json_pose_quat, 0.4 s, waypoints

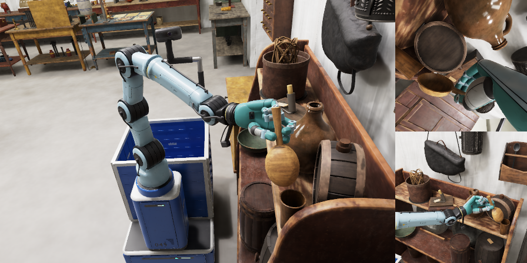R 775 490 216, 96 13 24, -13 99 -3, 11, tips 17 41 148, 27 70 149, 6 69 149, -12 51 67, -26 50 60. Camera 1336 350 604, -84 -8 -54, -3 100 -9
{"arm": {"position": [0.775, 0.490, 0.216], "rotation": [0.788, -0.050, 0.612, 0.041], "gripper": 0.011, "thumb": [0.017, 0.041, 0.148], "index": [0.027, 0.070, 0.149], "middle": [0.006, 0.069, 0.149], "ring": [-0.012, 0.051, 0.067], "little": [-0.026, 0.050, 0.060]}}

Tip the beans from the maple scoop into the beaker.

{"arm": {"position": [0.715, 0.441, 0.213], "rotation": [0.677, 0.158, 0.705, 0.137], "gripper": 0.000, "thumb": [0.019, 0.064, 0.139], "index": [0.026, 0.058, 0.144], "middle": [0.006, 0.057, 0.143], "little": [-0.025, 0.049, 0.061]}}
